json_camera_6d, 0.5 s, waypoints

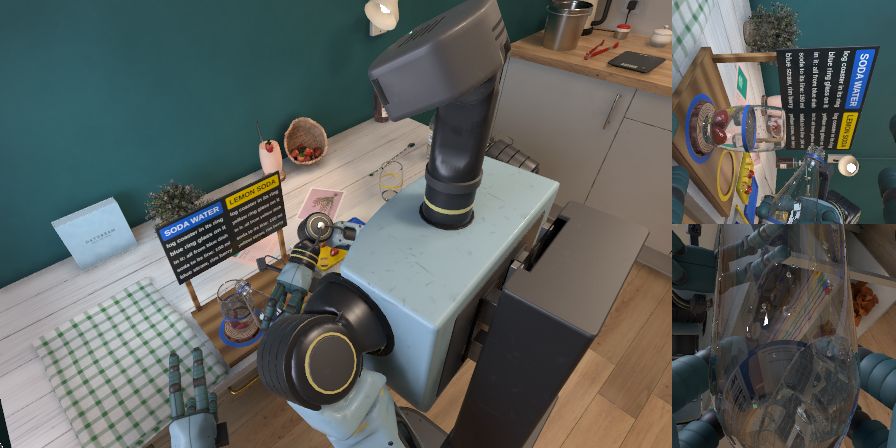R -117 208 796, -33 88 -33, -2 34 94, 37, tips 19 -26 129, 19 27 130, -19 32 131, -19 -30 131. L -246 274 703, -28 -57 77, -1 -81 -59, 112, tips 19 66 131, 19 -66 131, -19 -66 131, -19 66 131. Base. Camera 823, -4 -76 -65
{"right": {"position": [-0.117, 0.208, 0.796], "rotation": [-0.944, -0.318, 0.092, -0.024, 0.342, 0.939], "gripper": 0.037, "thumb": [0.019, -0.026, 0.129], "index": [0.019, 0.027, 0.130], "middle": [-0.019, 0.032, 0.131], "ring": [-0.019, -0.030, 0.131]}, "left": {"position": [-0.246, 0.274, 0.703], "rotation": [-0.959, 0.176, -0.223, -0.010, -0.806, -0.592], "gripper": 0.112, "thumb": [0.019, 0.066, 0.131], "index": [0.019, -0.066, 0.131], "middle": [-0.019, -0.066, 0.131], "ring": [-0.019, 0.066, 0.131]}, "base": [0.000, 0.000, 0.000]}

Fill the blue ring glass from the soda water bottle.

{"right": {"position": [-0.064, 0.182, 0.789], "rotation": [-0.832, -0.526, -0.177, -0.215, 0.013, 0.976], "gripper": 0.022, "thumb": [0.019, -0.014, 0.126], "index": [0.019, 0.007, 0.124], "middle": [-0.019, 0.007, 0.124], "ring": [-0.019, -0.005, 0.124]}, "left": {"position": [-0.246, 0.274, 0.703], "rotation": [-0.959, 0.174, -0.225, -0.008, -0.807, -0.591], "gripper": 0.112, "thumb": [0.019, 0.066, 0.131], "index": [0.019, -0.066, 0.131], "middle": [-0.019, -0.066, 0.131], "ring": [-0.019, 0.066, 0.131]}, "base": [0.000, 0.000, 0.000]}
